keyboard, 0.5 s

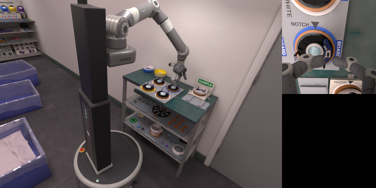R 364 609 1217, 0 100 1, 66 -1 75, 15, tips 0 -20 158, 30 119 161, 0 18 159, -30 120 161. Base. Camera 674, 5 53 85, 100 -9 0

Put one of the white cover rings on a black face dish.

> r28 index 0 2 -2 middle 0 0 1 ring 0 2 -2
